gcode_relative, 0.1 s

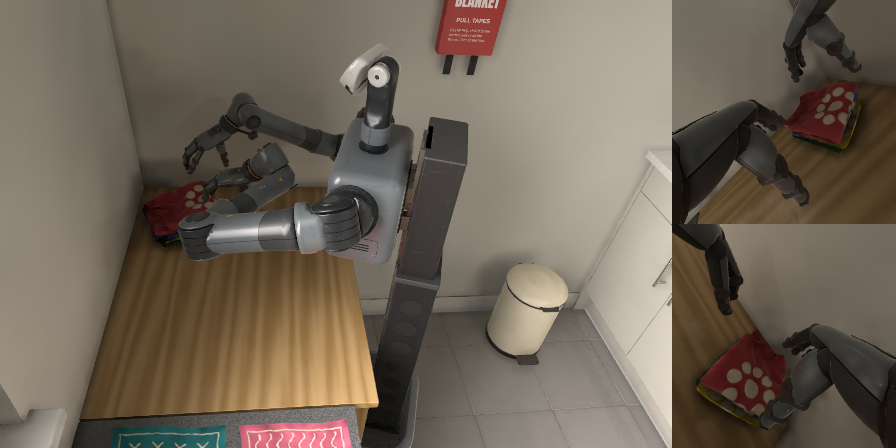R 571 -224 209, 17 1 -99, 74 66 13, 96, tips 17 -13 122, 29 106 123, 6 107 124, -18 107 121. L 457 -99 199, 15 1 -99, -99 -6 -16, 96, tips 16 13 122, 29 -102 125, 6 -107 125, -18 -107 121. Base. Camera -28 1037 1156, 11 -75 -65, -98 -20 8

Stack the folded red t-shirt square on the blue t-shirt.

T1 G91 G1 X-6.5 Y-1.8 Z0.3
T2 G91 G1 X-8.7 Y-0.3 Z0.2
